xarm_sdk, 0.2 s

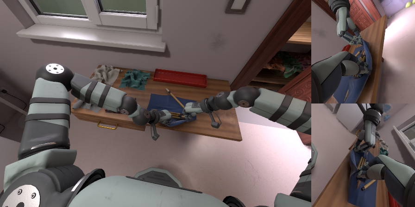R 438 -99 872, -1 0 -100, 22 98 0, 0, tips 12 35 106, 18 43 106, 4 42 106, -10 39 102. L 401 2 839, 4 -16 -99, -70 70 -14, 0, tips 13 -37 105, 20 -45 106, 2 -38 106, -10 -38 102. Base. Head 10 55. Camera 125 12 1410, 56 10 -82, 17 -98 0
right.set_servo_cartesian([437.7, -99.0, 872.5, 179.9, -0.7, 167.2])
right.set_gripper_position(0)
right.move_thumb(12.4, 35.2, 105.6)
right.move_index(18.1, 43.3, 105.9)
right.move_middle(4.3, 41.8, 105.8)
right.move_ring(-10.2, 38.6, 101.7)
left.set_servo_cartesian([401.3, 2.0, 839.3, -171.8, -5.0, -135.5])
left.set_gripper_position(0)
left.move_thumb(13.2, -36.5, 105.4)
left.move_index(19.8, -45.2, 106.5)
left.move_middle(2.4, -38.0, 105.9)
left.move_ring(-10.4, -38.3, 102.0)
base.move(0.0, 0.0, 0.0)
head.move(10.0, 55.1)

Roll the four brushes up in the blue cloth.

right.set_servo_cartesian([427.4, -104.4, 870.8, 179.9, -0.8, 165.2])
right.set_gripper_position(2)
right.move_thumb(16.4, 68.8, 88.9)
right.move_index(15.4, 23.8, 96.3)
right.move_middle(4.5, 32.2, 100.4)
right.move_ring(-10.1, 38.4, 101.6)
left.set_servo_cartesian([402.4, 0.7, 837.8, -171.8, -5.0, -135.6])
left.set_gripper_position(2)
left.move_thumb(16.5, -69.8, 88.9)
left.move_index(15.0, -23.5, 96.3)
left.move_middle(4.8, -29.1, 100.7)
left.move_ring(-10.3, -37.8, 101.6)
base.move(-0.1, 0.0, 0.0)
